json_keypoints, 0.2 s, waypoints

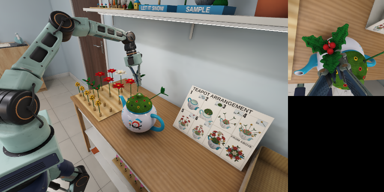R 619 134 256, 6 -33 -94, 56 -77 30, 2. Base. Camera 136 -513 666, 54 65 -53, 78 -62 4
{"arm": {"points": [612.1, 173.6, 368.9, 612.6, 142.5, 252.5, 625.0, 125.5, 259.1]}, "base": [0.0, 0.0, 0.000]}

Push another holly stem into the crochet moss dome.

{"arm": {"points": [616.7, 170.2, 362.3, 620.2, 135.1, 247.2, 631.1, 119.7, 253.9]}, "base": [0.0, -0.3, 0.000]}
